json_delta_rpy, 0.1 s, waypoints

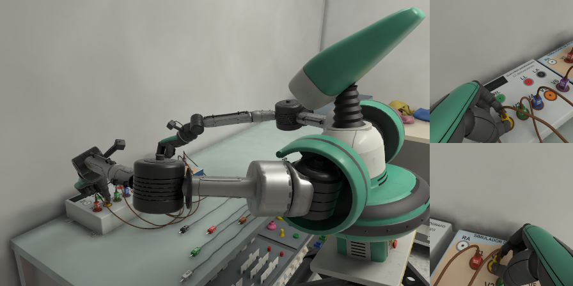R 748 -72 876, 10 36 -93, 98 -18 4, 0, tips 17 37 124, 16 58 125, 6 45 63, -10 43 56, -22 42 51. L 689 234 891, -7 -37 -92, -99 17 1, 0, tips 15 -37 124, 16 -58 125, 7 -45 63, -10 -43 56, -22 -42 51. Base. Camera -134 835 1419, 54 -77 -34, -82 -58 2

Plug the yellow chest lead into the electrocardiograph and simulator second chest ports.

{"right": {"position": {"x": 0.2, "y": -0.1, "z": -5.9}, "rotation": {"roll": -0.1, "pitch": 0.3, "yaw": 0.0}, "thumb": {"thumb_x": 2.9, "thumb_y": 35.0, "thumb_z": -18.0}, "index": {"index_x": 7.0, "index_y": -35.0, "index_z": -20.0}, "middle": {"middle_x": -0.2, "middle_y": -1.1, "middle_z": 1.1}, "ring": {"ring_x": -0.2, "ring_y": 0.3, "ring_z": 0.3}, "little": {"little_x": 0.4, "little_y": -0.2, "little_z": 0.6}}, "left": {"position": {"x": -0.2, "y": 0.0, "z": -3.9}, "rotation": {"roll": -0.1, "pitch": 0.2, "yaw": -0.3}, "thumb": {"thumb_x": 5.0, "thumb_y": -34.9, "thumb_z": -18.0}, "index": {"index_x": 6.8, "index_y": 34.0, "index_z": -19.0}, "middle": {"middle_x": 0.1, "middle_y": -0.2, "middle_z": -0.1}, "ring": {"ring_x": -0.1, "ring_y": -0.1, "ring_z": -0.3}, "little": {"little_x": 0.7, "little_y": 0.7, "little_z": 1.4}}, "base": {"forward": -0.2, "left": -0.2, "turn_left": 0.0}}
